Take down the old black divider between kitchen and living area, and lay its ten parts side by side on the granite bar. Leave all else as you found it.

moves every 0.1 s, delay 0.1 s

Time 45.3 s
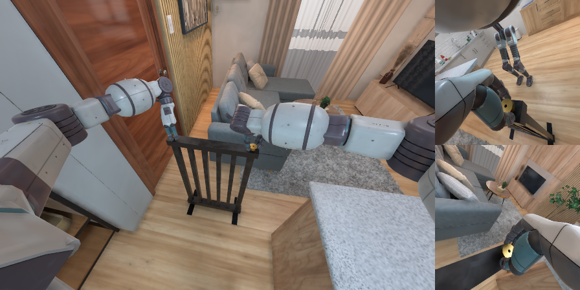C546 R547638381501600500578500562031t522532653i530584654m506584654e615553296 L437638403499600500449500586031t521468653i529416654m505417654e380568332 E520546

R499499498500445501500t504537487i499473491m501488496 L500500498500447500500
R499499498500444501500m501488496e539483468 L501500499500445499500
R500500498500446501500i500473491 L501500499501446499500
R500500499500449502500e525483477 L501500499501448499500
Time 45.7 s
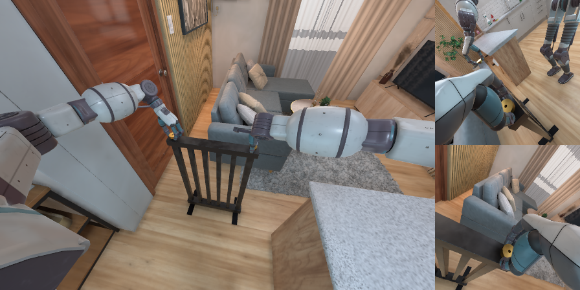C546 R547638380502600499512500599031t522532653i529584654m505584654e630546285 L437638404498600499404498527031t521468653i529416654m505418654e363565319 E520546

R500500498500455502500 L501500499501452498500
R500500499500461502500e508479492 L501500500501455498500e471480470
R500500500500467502500 L501500500501460498500
R500500501500472502500 L501501500501464499500
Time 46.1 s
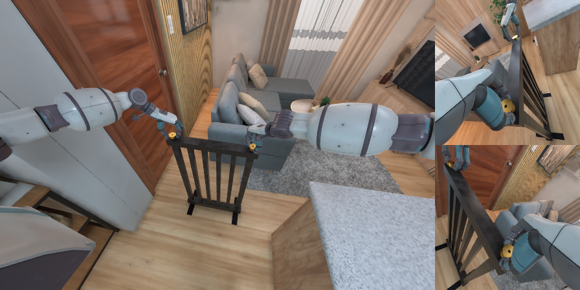C546 R547638380501600500456500590031t522532653i530583654m505583654e634538281 L437637404499600499407499463031t521468653i529416654m505418654e351558307 E520546

R500500501500475501500 L501501499501467499500
R500500501500477501500 L501501499501470500500
R500500501499476501500e502522498 L501501499500472500500
R500500500499475500500 L502501500500473500500
